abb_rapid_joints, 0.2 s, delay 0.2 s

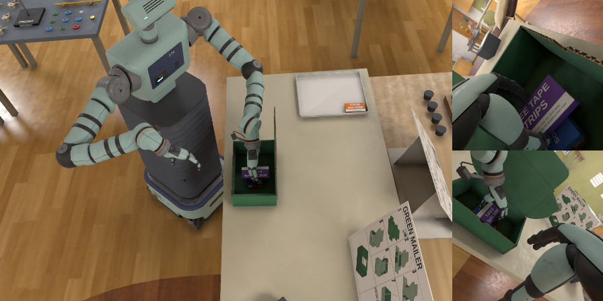R joints 31 82 -14 130 93 -73 47, 440 -262 223, 6 3 -100, 88 47 7, 81, tips 13 -10 103, 18 89 104, 3 90 105. L joints 66 19 -57 70 62 -61 25, 582 -51 46, 12 5 -99, -63 78 -4, 49, tips 12 -8 104, 17 -69 105, 3 -69 105. Torso joints 238. Base. Camera 1245 -748 1519, -45 39 -80, 75 65 -11
T_ROB_R: MoveAbsJ [31.0,82.3,-14.4,130.2,93.5,-73.3,46.7], vmax, fine, tool0;
T_ROB_R: g_MoveTo 80.6;
T_ROB_R: Set_thumb [13.2,-10.3,103.2];
T_ROB_R: Set_index [18.1,88.8,104.4];
T_ROB_R: Set_middle [3.4,90.1,105.0];
T_ROB_L: MoveAbsJ [65.9,18.7,-57.5,70.5,62.1,-60.8,24.7], vmax, fine, tool0;
T_ROB_L: g_MoveTo 48.8;
T_ROB_L: Set_thumb [11.9,-7.8,104.2];
T_ROB_L: Set_index [17.3,-69.1,105.3];
T_ROB_L: Set_middle [3.2,-69.4,105.4];
Set_torso [237.8];
Set_base [0.0,0.0,0.0];

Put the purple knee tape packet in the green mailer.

T_ROB_R: Set_thumb [13.2,-10.4,103.2];
T_ROB_R: Set_index [18.2,88.8,104.6];
T_ROB_R: Set_middle [3.7,91.0,105.3];
T_ROB_L: MoveAbsJ [65.9,18.9,-57.4,70.7,62.2,-61.0,24.8], vmax, fine, tool0;
T_ROB_L: g_MoveTo 34.4;
T_ROB_L: Set_thumb [12.9,-14.8,104.2];
T_ROB_L: Set_index [17.3,-65.1,105.3];
T_ROB_L: Set_middle [3.2,-66.4,105.4];
Set_base [0.0,0.2,0.0];
